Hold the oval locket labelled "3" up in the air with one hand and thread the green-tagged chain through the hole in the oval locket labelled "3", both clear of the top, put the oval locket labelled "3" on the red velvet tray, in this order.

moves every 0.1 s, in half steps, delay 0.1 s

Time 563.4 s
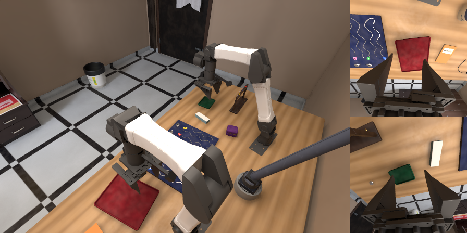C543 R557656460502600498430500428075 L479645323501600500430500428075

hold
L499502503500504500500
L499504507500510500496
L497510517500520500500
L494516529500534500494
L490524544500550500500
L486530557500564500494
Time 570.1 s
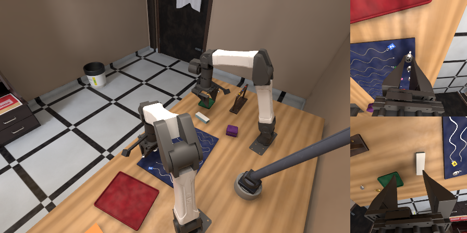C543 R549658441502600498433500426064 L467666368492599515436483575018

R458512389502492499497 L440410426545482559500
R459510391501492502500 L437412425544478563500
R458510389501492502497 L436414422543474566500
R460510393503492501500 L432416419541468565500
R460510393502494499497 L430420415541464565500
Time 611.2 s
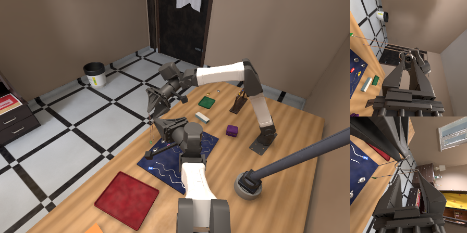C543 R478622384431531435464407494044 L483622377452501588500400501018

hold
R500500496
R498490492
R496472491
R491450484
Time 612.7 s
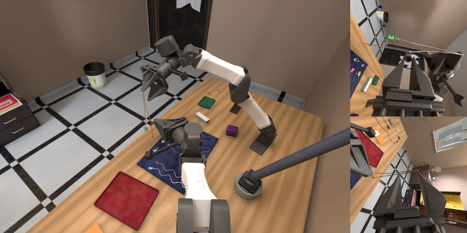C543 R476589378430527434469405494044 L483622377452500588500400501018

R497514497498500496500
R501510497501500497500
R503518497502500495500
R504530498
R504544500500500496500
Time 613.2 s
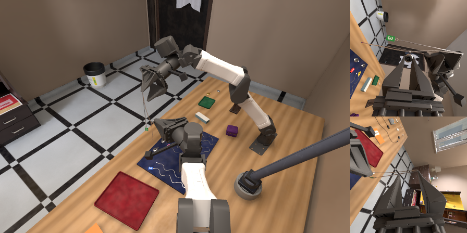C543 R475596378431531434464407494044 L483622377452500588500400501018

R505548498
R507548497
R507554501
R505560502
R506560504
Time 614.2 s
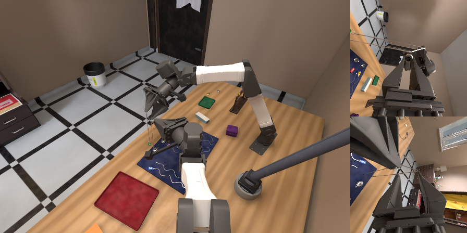C543 R476620381432532434462408495044 L483622377452500588500400500018

R507508506
R506500504
hold
hold
hold
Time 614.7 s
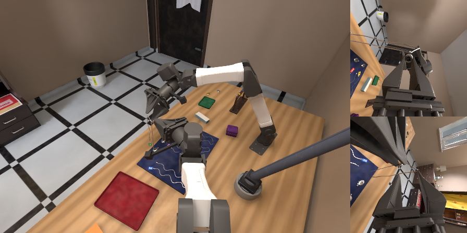C543 R477622381431532434463407494044 L483622377452500588500400500018

hold
hold
hold
hold
hold
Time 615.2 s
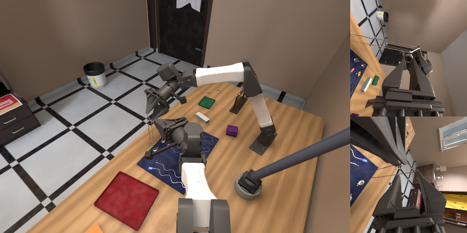C543 R477622381431532434463407494044 L483622377452500588500400500018

hold
R503498501 L500496500
R504500500 L499494498
R504504505 L497488499
R502506508 L497482499
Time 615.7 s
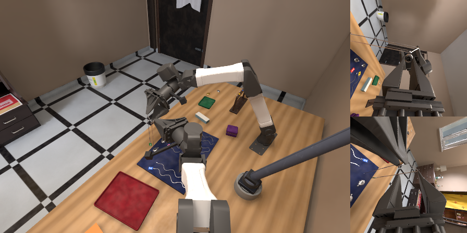C543 R477623382431532434462407494044 L483621377452501588500400501018

R502510504 L497474499
R500512504 L498470496
R502518504 L498468496
R503522501 L498468496
R504522498 L498470496
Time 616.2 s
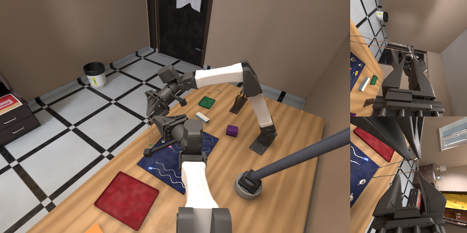C543 R477626382431531434463407494044 L483616376452501588500400501018

R504522498 L498470496
R504518498 L497472499
R504516498 L497474499
R504510498 L497478499
R504506498 L499482498
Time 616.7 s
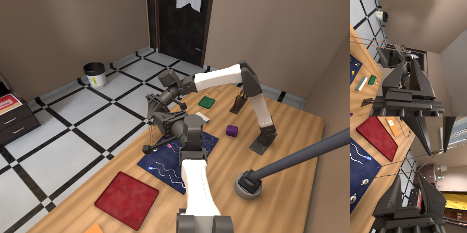C543 R477630381432531434463407494044 L482612376452501588500400501018

R502500499501500502500
hold
hold
L500492500
hold
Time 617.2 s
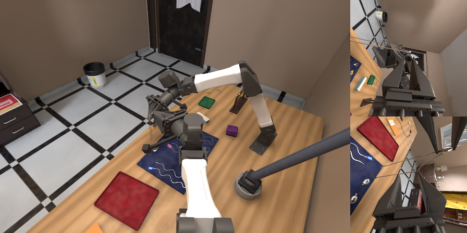C543 R477631381432531434463407494044 L482611376452501588500400501018

hold
hold
hold
hold
hold
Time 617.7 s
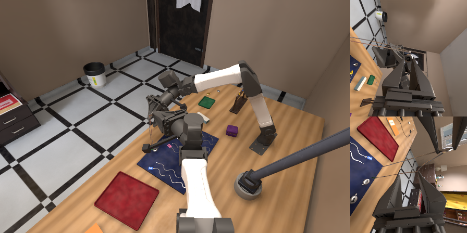C543 R477631381432531434463407494044 L482611376452501588500400501018

hold
hold
hold
hold
hold
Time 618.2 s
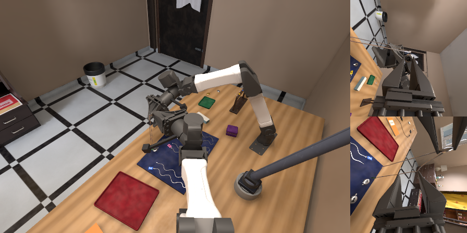C543 R477631381432531434463407494044 L482611376452501588500400501018

hold
hold
hold
hold
hold
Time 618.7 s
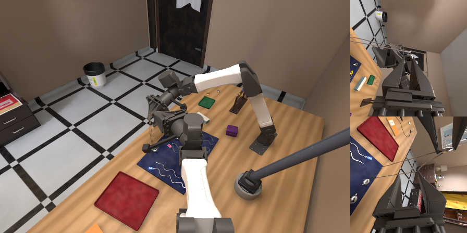C543 R477631381432531434463407494044 L482611376452501588500400501018

hold
hold
hold
hold
hold
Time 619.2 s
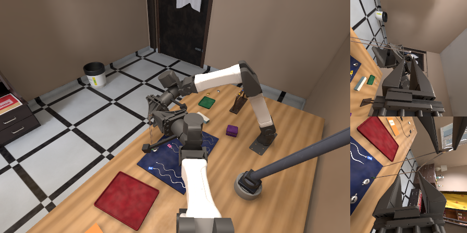C543 R477631381432531434463407494044 L482611376452501588500400501018

hold
hold
hold
hold
hold
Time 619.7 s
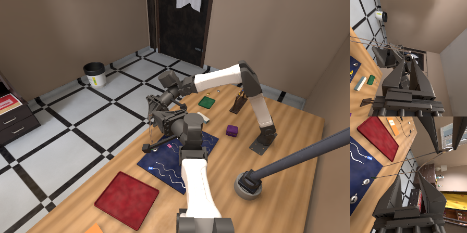C543 R477631381432531434463407494044 L482611376452501588500400501018

hold
hold
hold
hold
hold
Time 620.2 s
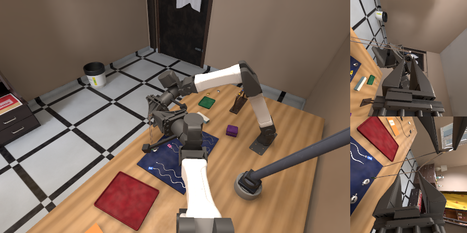C543 R477631381432531434463407494044 L482611376452501588500400501018

hold
hold
hold
hold
hold
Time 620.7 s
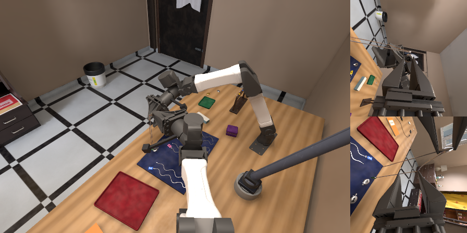C543 R477631381432531434463407494044 L482611376452501588500400501018

hold
hold
hold
hold
hold
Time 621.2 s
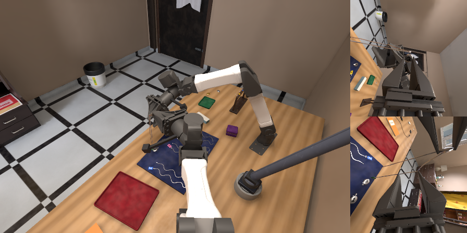C543 R477631381432531434463407494044 L482611376452501588500400501018

hold
hold
hold
hold
hold
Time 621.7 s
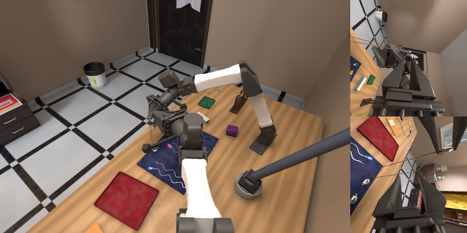C543 R477631381432531434463407494044 L482611376452501588500400501018

hold
hold
hold
hold
hold
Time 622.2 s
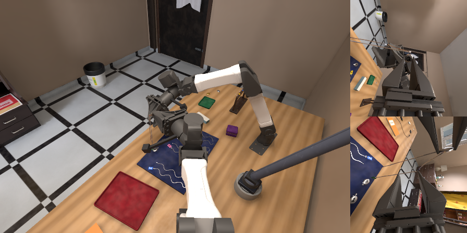C543 R477631381432531434463407494044 L482611376452501588500400501018

hold
hold
hold
hold
hold
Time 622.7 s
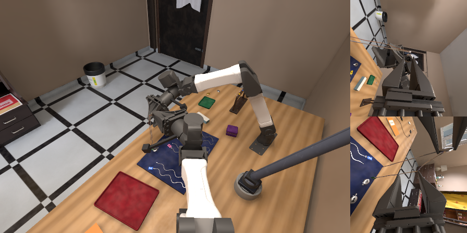C543 R477631381432531434463407494044 L482611376452501588500400501018

hold
hold
hold
hold
hold
